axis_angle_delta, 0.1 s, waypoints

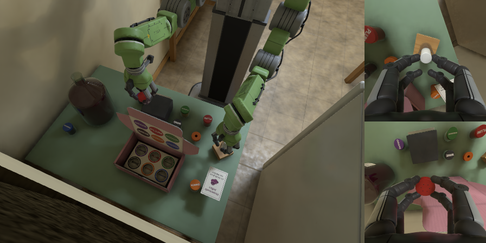R 547 -222 254, -1 0 -100, 10 99 0, 19, tips 19 -17 146, 18 19 145, -18 17 145, -18 -17 145. L 556 125 107, 0 0 -100, 52 85 0, 20, tips 18 19 146, 18 -17 146, -18 -14 145, -18 14 145. Base. Camera 933 77 924, -45 -16 -88, -36 93 2

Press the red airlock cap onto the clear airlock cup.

right position: 0.0 0.0 0.0; gripper: 0.5; thumb: -0.2 2.3 -1.1; index: 0.5 -3.2 -1.6; middle: 0.5 -3.0 -1.5; ring: 0.5 3.0 -1.6
left position: 0.0 -0.1 0.1; rotation: -0.07 -0.10 -0.99 0.3; gripper: 0.5; thumb: 0.0 -0.2 -0.1; index: 0.0 0.2 0.0; middle: 0.0 0.0 0.0; ring: 0.0 0.0 0.0
base: 0.0 0.0 0.0
